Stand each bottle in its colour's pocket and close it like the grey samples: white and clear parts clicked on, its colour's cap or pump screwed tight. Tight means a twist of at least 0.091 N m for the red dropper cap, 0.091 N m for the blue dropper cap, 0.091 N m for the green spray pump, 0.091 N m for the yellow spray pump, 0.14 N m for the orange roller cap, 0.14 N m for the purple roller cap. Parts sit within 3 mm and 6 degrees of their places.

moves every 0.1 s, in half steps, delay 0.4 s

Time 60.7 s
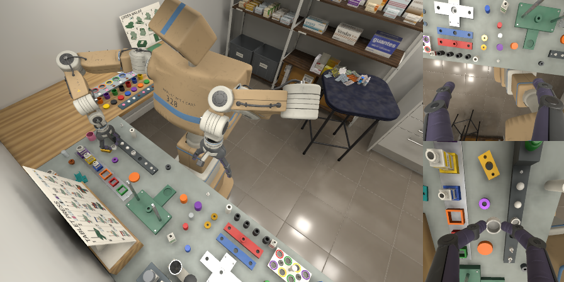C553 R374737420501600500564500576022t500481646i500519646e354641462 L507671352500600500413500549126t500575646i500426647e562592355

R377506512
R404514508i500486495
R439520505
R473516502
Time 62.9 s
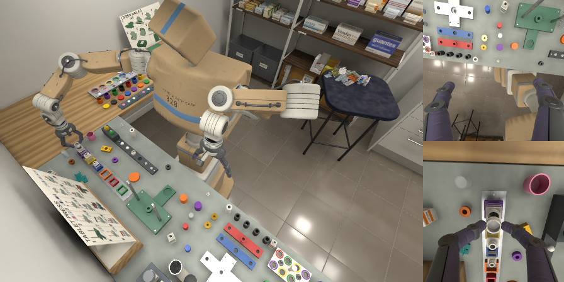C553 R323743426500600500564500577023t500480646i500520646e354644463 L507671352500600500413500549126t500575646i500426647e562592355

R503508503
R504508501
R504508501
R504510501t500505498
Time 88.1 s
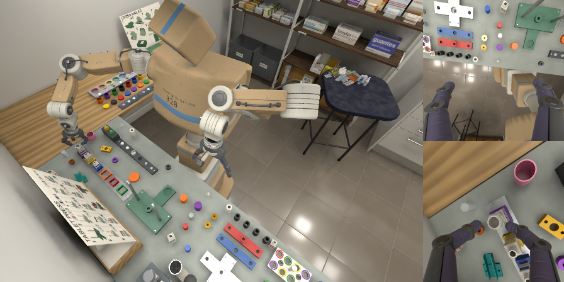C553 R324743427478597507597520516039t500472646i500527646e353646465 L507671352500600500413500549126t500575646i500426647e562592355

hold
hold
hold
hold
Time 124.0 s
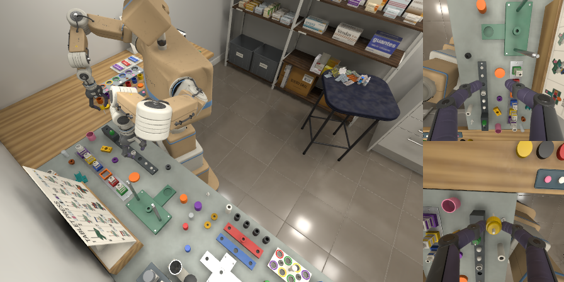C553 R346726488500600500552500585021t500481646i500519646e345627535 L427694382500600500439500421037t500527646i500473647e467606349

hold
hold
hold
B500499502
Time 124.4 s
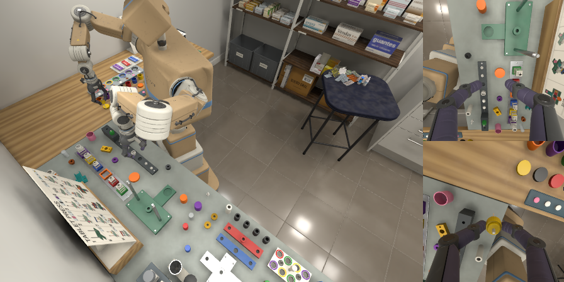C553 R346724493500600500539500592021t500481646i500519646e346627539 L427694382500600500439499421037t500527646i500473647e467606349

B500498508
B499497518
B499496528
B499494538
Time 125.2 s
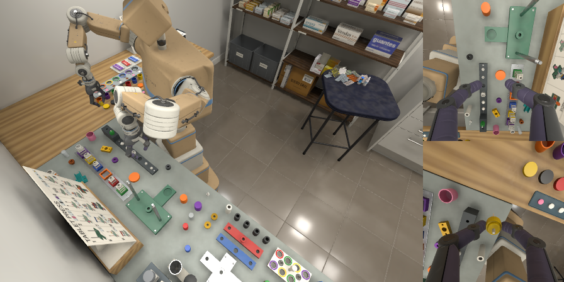C553 R344724488500600500534500594021t500481646i500519646e342627535 L432694382500600500444499417037t500527646i500473647e472606351

B497488575
B498488579
B498486585
B498486587
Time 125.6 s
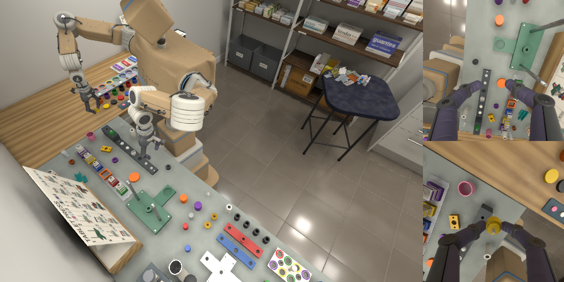C553 R342724472500600500518500598021t500481646i500519646e333627520 L446694382500600500458500409037t500527646i500473647e489606358

B497486587
B497487587
B497487586
B498487581
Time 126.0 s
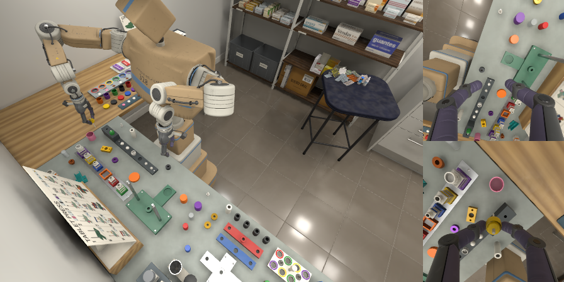C553 R342724451500600500495500600021t500481646i500519646e323627496 L464694387500600500479499402037t500527646i500473647e511606372

B498487577
B498488574
B498490568
B498491561
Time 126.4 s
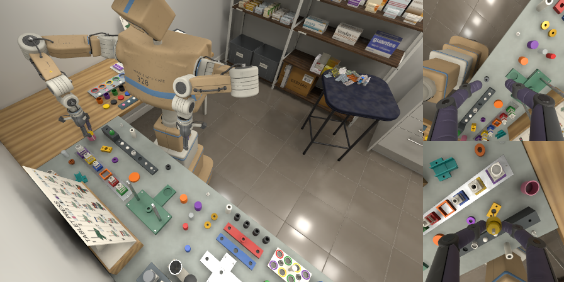C553 R349724429500600500471500596021t500481646i500519646e319627468 L482694397500600499504499400037t500527646i500473647e531606394

B498492552
B498493544
B499494535
B499496525
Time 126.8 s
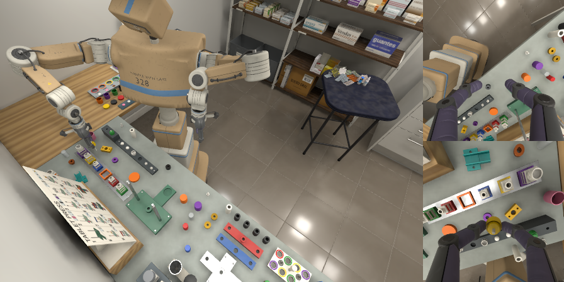C553 R357724412500600500452500588021t500481646i500519646e321627443 L495694407500600499524499403037t500527646i500473647e544606416

B499498515
hold
hold
hold
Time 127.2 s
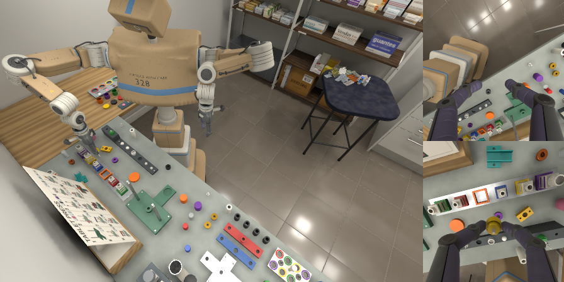C553 R364724404500600500442500582021t500481646i500519646e325627429 L501694415500600499535499406037t500527646i500473647e550606430

hold
R475500513500492500500
R448502523500480500500
R421506536500454500500e434524557
R407512543500430500500
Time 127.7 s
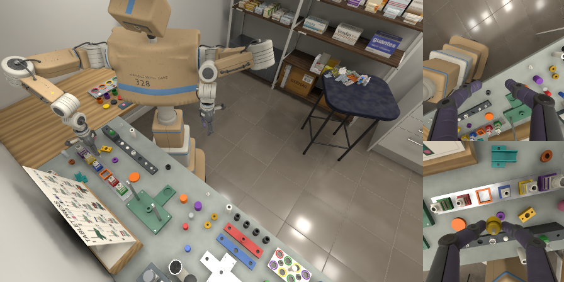C553 R366724402500600500441500581021t500481646i500519646e326627426 L502694416500600500537499407037t500527646i500473647e550606434

R402518546500418500500
R411522542500420500500e445534574
R438528530500440500500e464534552
R463530521500460502500
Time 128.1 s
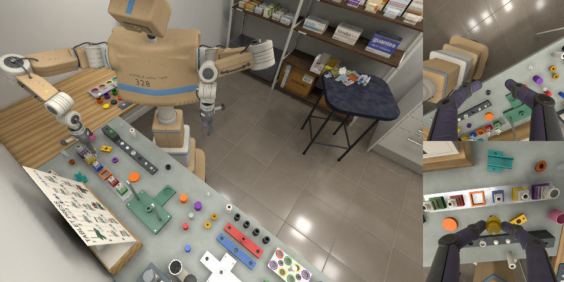C553 R357725406500600500429500571021t500481646i500519646e318629433 L502694416500600500537500407037t500527646i500473647e550606434

R486518509500482502500
R497504503
hold
hold
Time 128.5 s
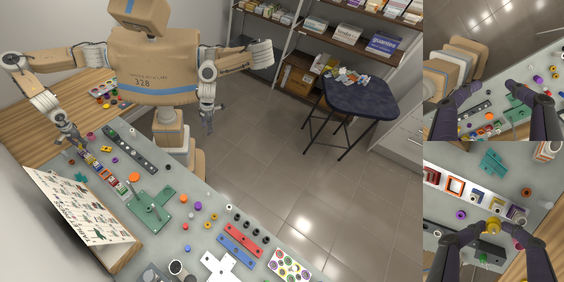C553 R339730414501600500403501526021t500481646i500519646e306636448 L502694416500600500537499407037t500527646i500473647e550606433

hold
hold
R504496501
R506496501
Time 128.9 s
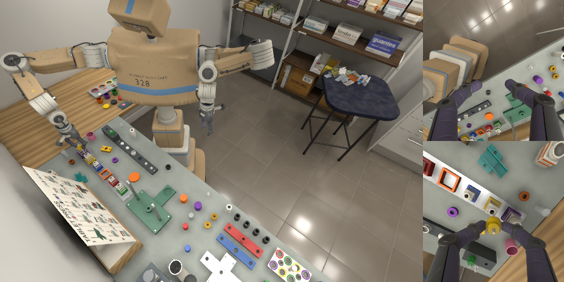C553 R337733415500600500402500518021t500481646i500519646e305637449 L502694416500600500537499407037t500527646i500473647e550606434

R506496501
hold
hold
hold
R502516500
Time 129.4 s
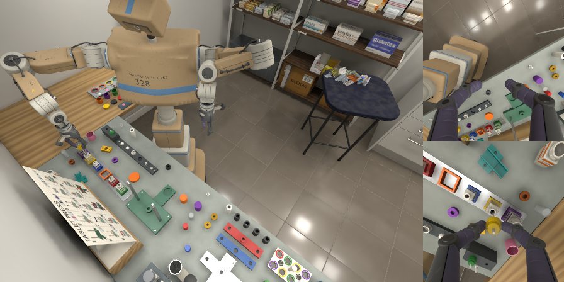C553 R337733415500600500402500518021t500481646i500519646e305637449 L502694416500600500537499407037t500527646i500473647e550606434

R504534499e503524488
R504548501
R502550502
R502546502e506532489 Le497500497
R502540502
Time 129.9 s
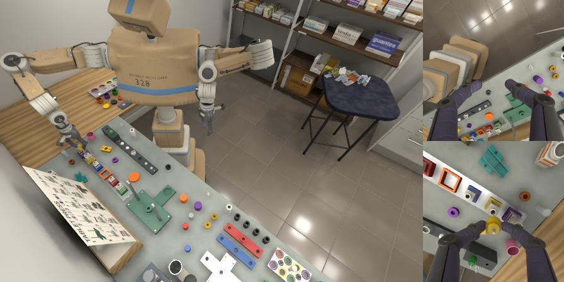C553 R337734415500600500402500518021t500481646i500519646e305638448 L502694416500600500537499407037t500527646i500473647e550606434

R501522504
R502506502
hold
hold
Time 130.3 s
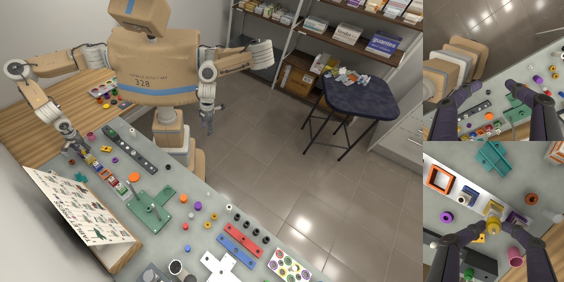C553 R338745415500600500402500518021t500481646i500519646e307644446 L502694416500600499537499407037t500527646i500473647e550606434

R502496502500548500500t500512495i500483494
R500496502500598500500t500518492i500475489
R500498502500624500500t500519492i500473488
R500498502500624502500
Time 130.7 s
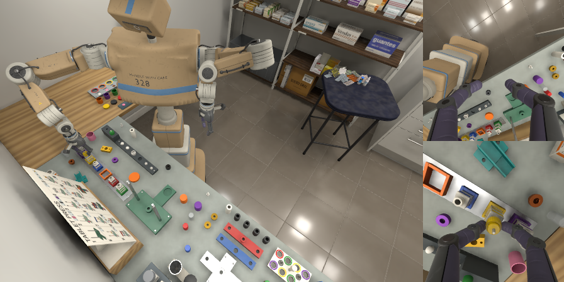C553 R338748415500600500402500518021t500481646i500519646e307646445 L502694416500600500537499407037t500527646i500473647e550606434

R502498502500624502500
R502496502500626500500e500502500
R502498502500622500500
R500498502500622500500
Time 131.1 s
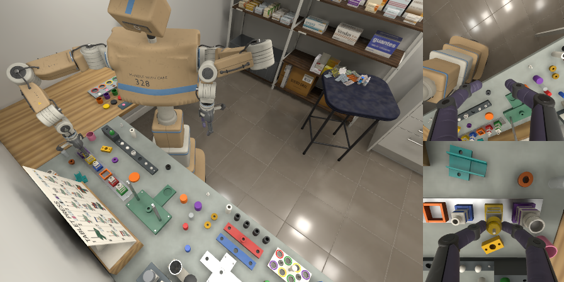C553 R337748415500600500432500574020t500482645i500519646e307647446 L502694416500600500537499407037t500527646i500473647e550606434

R499498504500624502500
R499496504500624502500
R501496504500626500500e503502497
R503498503500624500500
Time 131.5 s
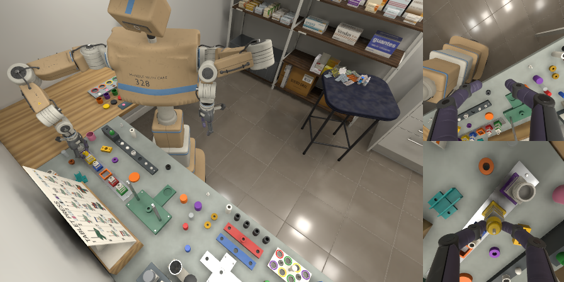C553 R337748415500600500514500599020t500482645i500519646e306648447 L502694416500600500537499407037t500527646i500473647e550606434

R503498503500624500500
R503498503500624500500
R501496504500626500500
R502496502500624500500e503502497
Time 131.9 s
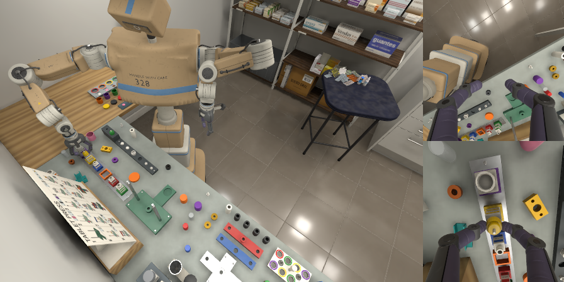C553 R337748415500600500584500554020t500482645i500519646e306650448 L502694416500600500537499407037t500527646i500473647e550606434

R503498503500624500500
R504498501500624500500
R503498503500626500500
R502498502500626502500
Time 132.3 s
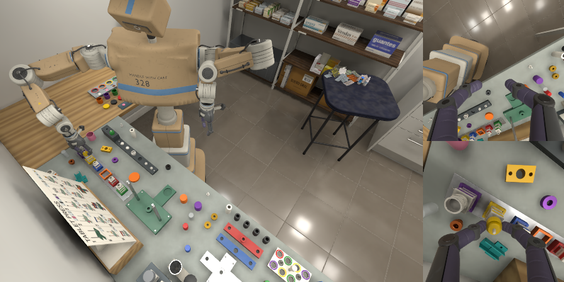C553 R337748415500600500595500469020t500482645i500519646e306651448 L502694416500600500537499407037t500527646i500473647e550606434

R502498502500624502500e503502495
R502496502500616500500t500514494i500479491
R503494503500574500500t500505499i500492498
R502494502500532500500t500499500i500501500
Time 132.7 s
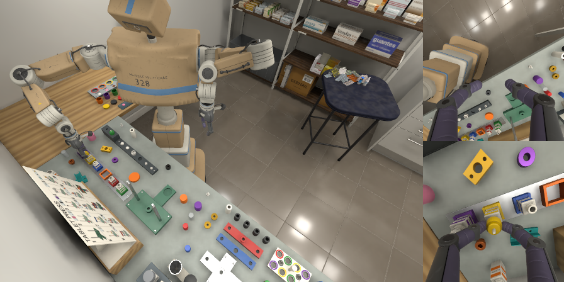C553 R338749415500600500538500407020t500482645i500519646e306652449 L502694416500600500537500407037t500527646i500473647e550606433

Rt500497500i500503500
R502496502500492500500t500497500i500503500
R502496502500452500500i500502500
R502498502500406500500t500499500
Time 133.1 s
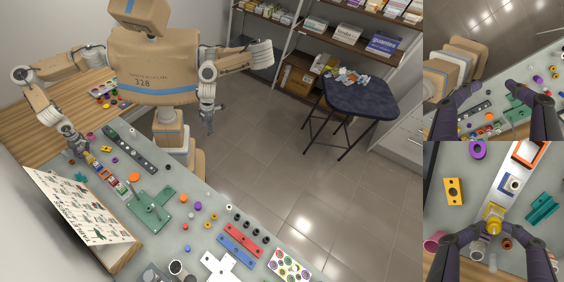C553 R338748415500600500474500403022t500481646i500519646e306652449 L502694416500600500537500407037t500527646i500473647e550606433

R502498502500382500500t500499500
R502498502500378500500t500499500e501494494
R500496502500376500500t500498500i500501500
R500496502500378500500
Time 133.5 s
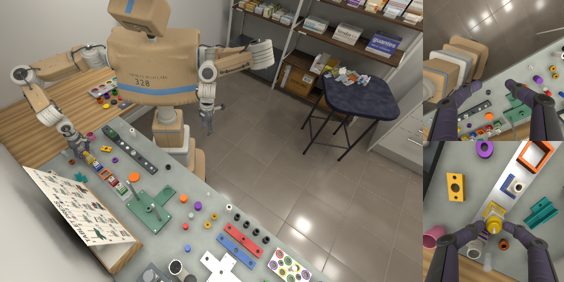C553 R338748415500600500505500400028t500478646i500523646e306652449 L502694416500600500537499407037t500527646i500473647e550606433

R500496502500378500500
R500498502500374500500t500499500e504494493
R500498500500376500500
R502496500500376500500
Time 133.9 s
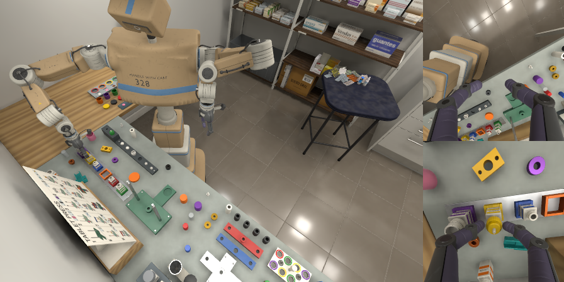C553 R337748415500600500572500430030t500477646i500523646e306651449 L502694416500600500537499407037t500527646i500473647e550606434

R502496502500374500500
R502496500500376500500e501492494
R502496500500376500500
R502496500500376500500
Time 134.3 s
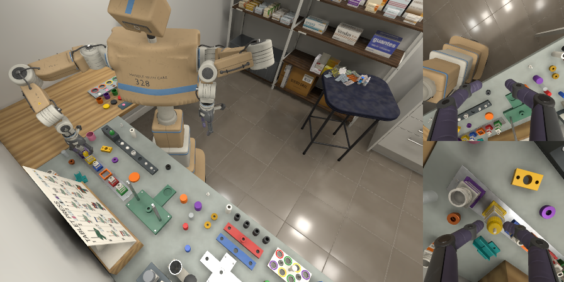C553 R337748415500600500599500511031t500476646i500523646e306650448 L502694416500600500537499407037t500527646i500473647e550606434

R502498500500376500500
R502498500500374500500e504492491
R504496501500374500500
R503496503500376500500
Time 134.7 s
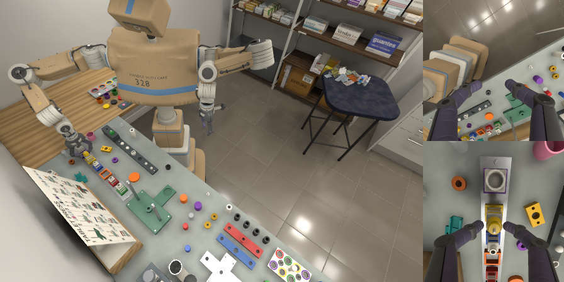C553 R337748415500600500556500583031t500476646i500523646e306649447 L502694416500600500537499407037t500527646i500473647e550606434

R503496503500376498500
R502498502500376498500
R502498502498376500500e504490493
R503496503498386500500
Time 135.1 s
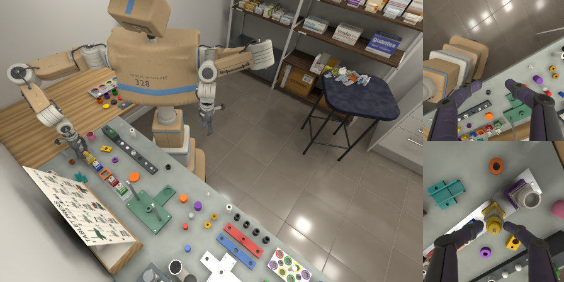C553 R337748415500600500472499596031t500476646i500523646e307648446 L502694416500600500537499407037t500527646i500473647e550606434

R502496502500424500500
R502496502500470500500
hold
hold
